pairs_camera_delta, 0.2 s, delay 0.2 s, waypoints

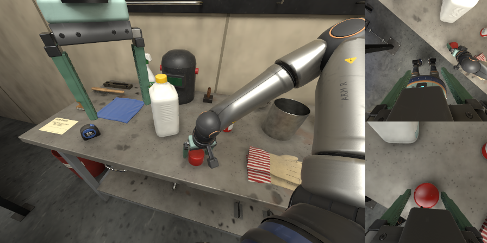R 54 129 550, -6 53 84, 98 -11 14, 80. L -108 -30 241, 0 76 64, 87 -32 38, 80. Camera 1391, 0 -76 -64

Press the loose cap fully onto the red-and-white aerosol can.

R: position x=+1 y=+11 z=+9 rotation rx=+0.1 ry=+0.1 rz=-0.3 | L: position x=+0 y=+0 z=+0
